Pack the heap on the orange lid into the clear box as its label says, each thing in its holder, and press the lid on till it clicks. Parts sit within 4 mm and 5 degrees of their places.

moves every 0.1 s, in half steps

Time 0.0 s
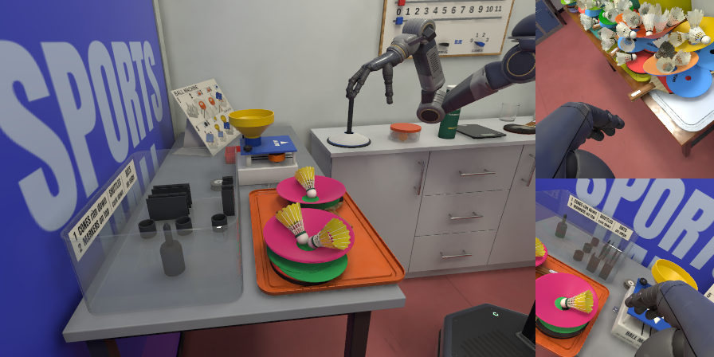C524 R573541481484596478403481488096t515488623i521606624m504606625r487607622l472604602e643559526 L592526325480595522507479597096t515512623i521394624m504394625r487393622l472396602e666506306

R502498501 L502498501
R502494501 L502494501
R502484499e498486499 L502484499e500486500
R502470499e501470498 L504470499e500470500
R504458499e500458500 L504458499e500460500
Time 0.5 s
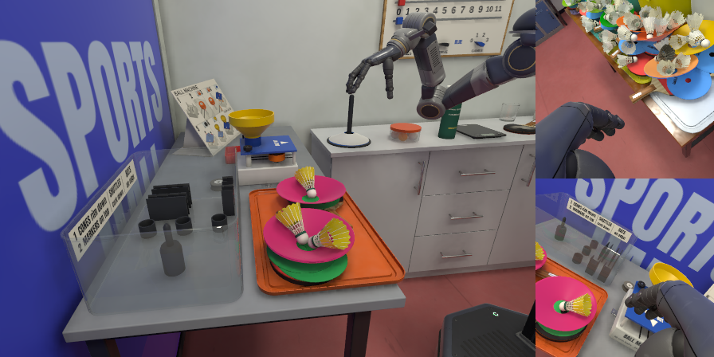C524 R572536481484596478403481488096t515488623i521606624m504606625r487607622l472604602e642555526 L592521325480595522507479597096t515512623i521394624m504394625r487393622l472396602e666502306

R504448501e493452502 L504450499e497456503
R502452501e494456500 L502452501e497458503
R502456499e496458499 L502456501e498460501
R502460499e498460499 L502460501e498460499
R502460499e500462500 L502462499e500462500
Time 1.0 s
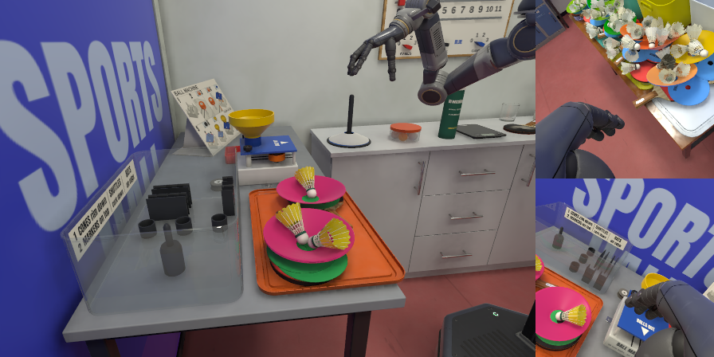C524 R573523481484596478403481488096t515488623i521606624m504606625r487607622l472604602e642543527 L592509325480595522507479597096t515512623i521394624m504394625r487393622l472396602e665491307

R502458501e498460499 L502460499e498462499
R502458501e498460499 L504458499e498460501
R502462499e501462498 L504462501e498462499
R504462499e501462498 L502462501e500462500
R504464501e502466499 L502466499e500464500
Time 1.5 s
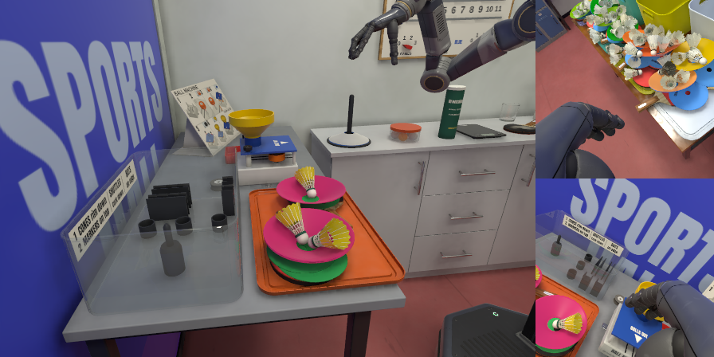C524 R573512481484596478403481488096t515488623i521606624m504606625r487607622l472604602e642532527 L592498325480595522507479597096t515512623i521394624m504394625r487393622l472396602e665480306

R502476501e505474497 L502476499e501472498
hold
hold
hold
hold
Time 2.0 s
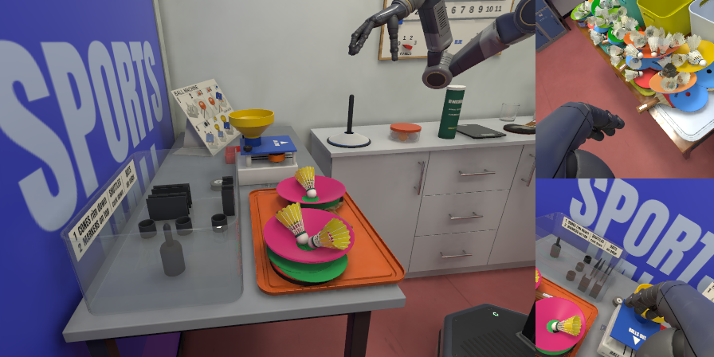C524 R572511481484596478403481488096t515488623i521606624m504606625r487607622l472604602e643528526 L592496325480595522507479597096t515512623i521394624m504394625r487393622l472396602e666476306

L504496501
hold
B504499499
B509499498
B516498496
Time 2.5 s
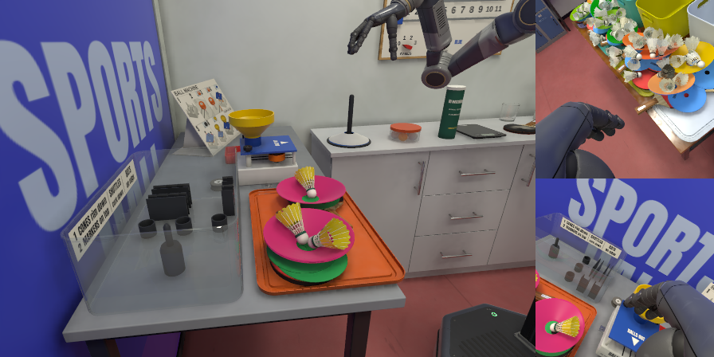C524 R571510481483596478403481488096t515488623i521606624m504606625r487607622l472604602e641528526 L590496325480595522508479597096t515512623i521394624m504394625r487393622l472396602e663476306

R496500499 B522497494
B528496493
B533495492
B538494491
B542493490
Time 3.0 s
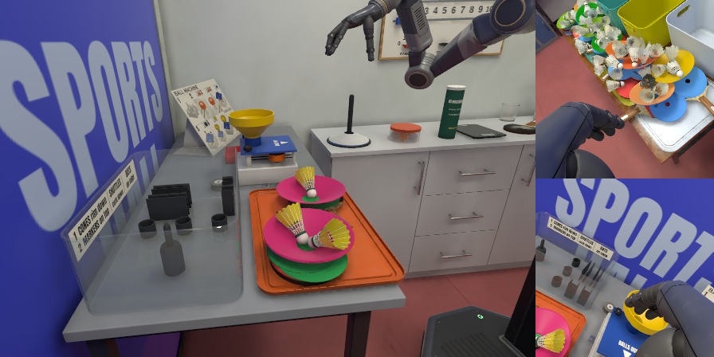C524 R554510483483596478402481491096t515488623i521606624m504606625r487607622l472604602e628528526 L568496327481595523511479597096t515512623i521394624m504394625r487393622l472396602e644476305

B545493489
B548493488
B552492487
B554492487
B555492486
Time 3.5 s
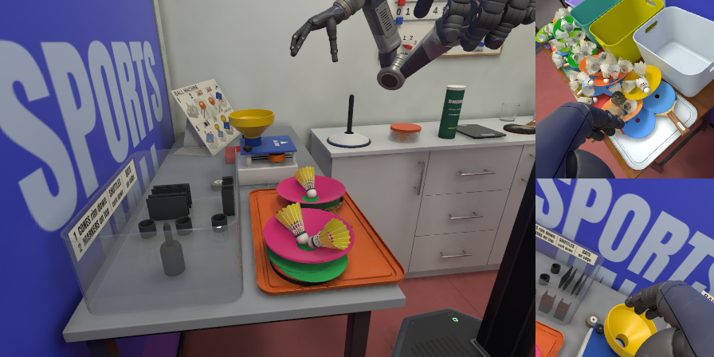C524 R528510487482596479402481496096t515488623i521606624m504606625r487607622l472604602e605528526 L535496330482595524515479597096t515512623i521394624m504394625r487393622l472396602e610476305

B556491486
B556491486
B554492487
B553492487
B551492487
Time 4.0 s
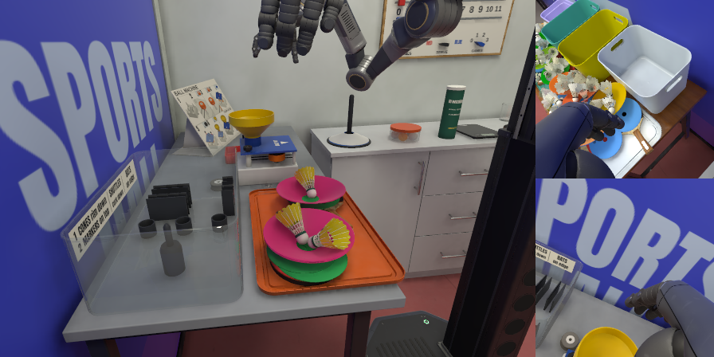C524 R501510493481596480402481501096t515488623i521606624m504606625r487607622l472604602e579528528 L499496336483595525520479596096t515512623i521394624m504394625r487393622l472396602e573476307

B549493488
B545493489
B541494490
R504498499 B536495491
B532495492
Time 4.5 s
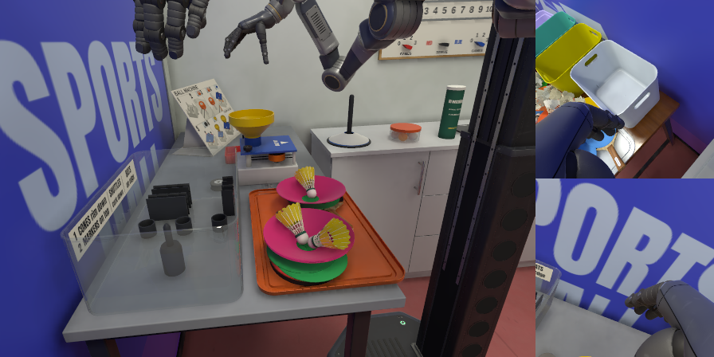C524 R480511498480596481402481505096t515488623i521606624m504606625r487607622l472604602e559528530 L472496341484595525524479595096t515512623i521394624m504394625r487393622l472396602e544476309

B526496493
B520497495
B515498497
B509498498
hold
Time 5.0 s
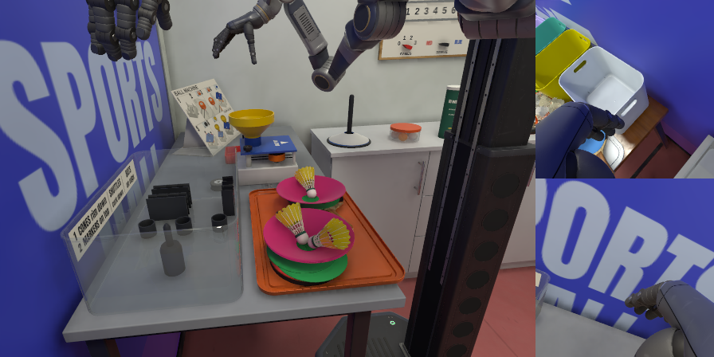C524 R473511500480596481402481507096t515488623i521606624m504606625r487607622l472604602e551528532 L462496344485595526526479594096t515512623i521394624m504394625r487393622l472396602e531476311

hold
hold
hold
hold
hold
